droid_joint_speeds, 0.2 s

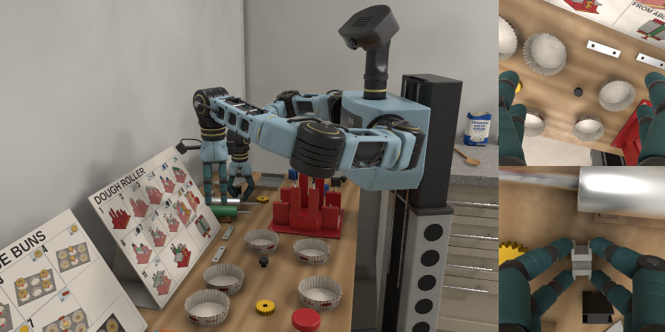R joints 83 65 -98 114 81 -78 55, 424 -263 29, 0 0 -100, 100 -9 0, 15, tips 19 -16 131, 19 15 131, -19 16 131, -19 -16 131. L joints 100 38 -86 90 98 -101 143, 503 161 223, 0 0 -100, 0 -100 0, 112, tips 19 66 131, 19 -66 131, -19 -66 131, -19 66 131. Torso joints 651. Base. Camera 484 1147 612, -6 -95 -32, -100 7 -2

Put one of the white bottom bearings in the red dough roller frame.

[0.40, 0.08, 0.13, 0.25, 0.34, -0.40, -0.03, 1.00, 0.000, 0.000, 0.000, 0.000, 0.000, 0.000, 0.000, 0.000, 0.000, 0.000, 0.000, 0.000, 0.02, -0.01, 0.01, -0.02, 0.02, -0.03, 0.00, 0.00, 0.000, 0.000, 0.000, 0.000, 0.000, 0.000, 0.000, 0.000, 0.000, 0.000, 0.000, 0.000, -0.014, 0.000, 0.000, 0.00]
